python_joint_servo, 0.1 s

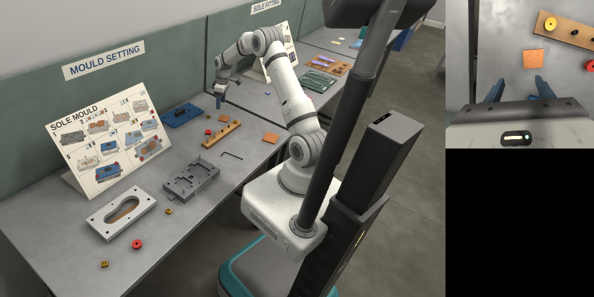R joints 12 48 81 0 50 -44, 678 -135 66, 0 0 -100, -53 85 0, 66. Torso joints 478. Base. Camera -323 750 885, 56 -52 -64, -64 -77 6
arm.servo_j([0.216, 0.845, 1.419, 0.006, 0.880, -0.774])
arm.gripper.move(0.066)
torso.move(0.478)
base.move(0.000, 0.000, 0.000)

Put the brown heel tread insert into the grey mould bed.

arm.servo_j([0.215, 0.823, 1.464, 0.006, 0.856, -0.773])
